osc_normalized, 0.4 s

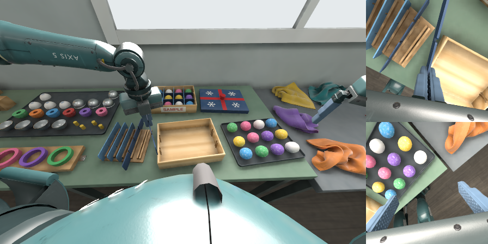R 372 -384 213, -1 0 -100, -35 -94 0, 110. L 375 172 139, -1 1 -100, 49 -87 -1, 2. Base. Head 8 48. Camera 107 11 460, 66 9 -74, 14 -99 0

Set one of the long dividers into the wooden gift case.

[0.000, 0.000, 0.000, 0.000, 0.000, 0.000, -1.00, 0.091, -0.296, -0.007, 0.011, -0.003, 0.745, 1.00, 0.000, 0.000, 0.000, 0.000, 0.000]
